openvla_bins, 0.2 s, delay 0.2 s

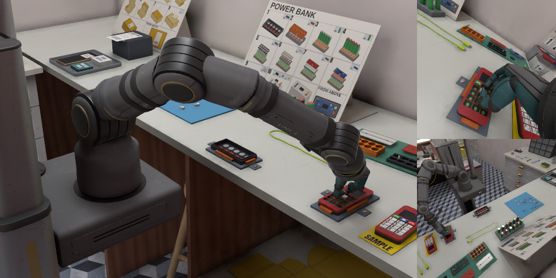R 287 118 1171, -16 76 63, 83 -24 50, 3, tips 14 28 91, 15 51 92, 6 36 62. Base. Camera 640, 0 -90 -44

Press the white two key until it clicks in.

128 128 128 128 128 128 0 128 129 128 128 126 127 128 128 128 128 128 128
